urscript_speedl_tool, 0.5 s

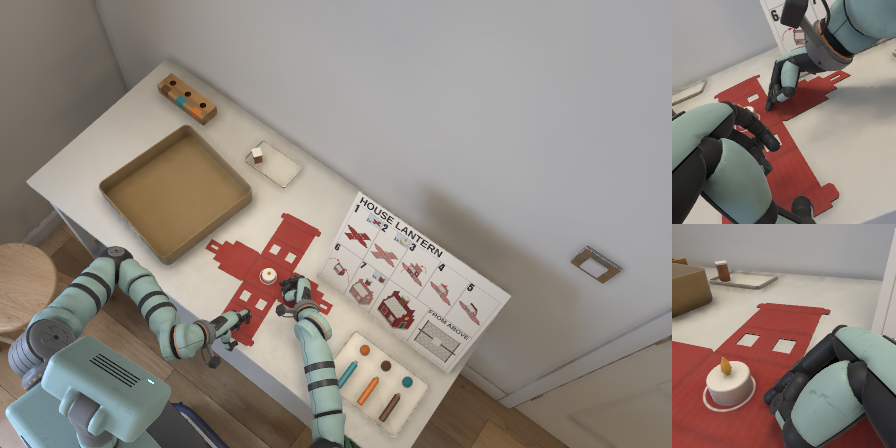R -31 1539 533, -66 66 36, 48 0 88, 0, tips 18 37 68, 15 39 104, 5 37 63. L -124 1505 391, 42 90 -11, -47 10 -88, 30, tips 13 -10 92, 13 -69 92, 5 -37 62. Base. Camera 1549, 6 91 42, 100 -7 0

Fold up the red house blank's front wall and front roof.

speedl(in_tool([-0.001, 0.000, 0.002, 0.00, 0.00, 0.00]), a=5) # right
rq_move(255) # right
set_thumb([0.000, 0.000, 0.000]) # right
set_index([0.001, 0.002, 0.001]) # right
set_middle([0.000, 0.000, 0.000]) # right
speedl(in_tool([-0.008, 0.001, 0.014, 0.00, 0.00, 0.00]), a=5) # left
rq_move(161) # left
set_thumb([0.000, 0.002, -0.005]) # left
set_index([-0.001, -0.005, -0.003]) # left
set_middle([0.000, 0.000, 0.000]) # left
set_base([0.000, 0.000, 0.000])
